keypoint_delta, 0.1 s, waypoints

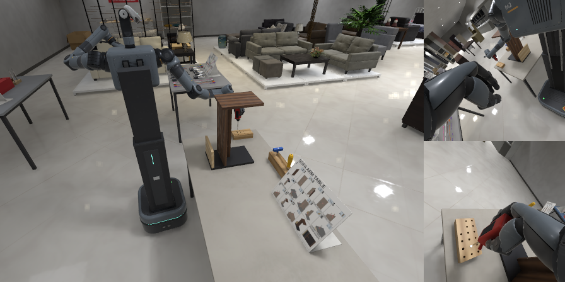R 216 837 1681, 0 100 0, 86 0 -52, 35, tips 16 22 123, 26 73 124, 6 73 125, -14 66 121. L -717 410 1821, 12 99 -3, -98 12 18, 10, tips 17 -34 123, 25 -60 124, 6 -60 125, -14 -61 120. Base. Camera 1799, -1 56 83, 100 1 0

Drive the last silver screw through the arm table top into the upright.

R501509499510500494485501510t507546480i498471490m500481493r500500500 L499501500496500500504499499t500499500i500501500m500501500r501500500 B500500500
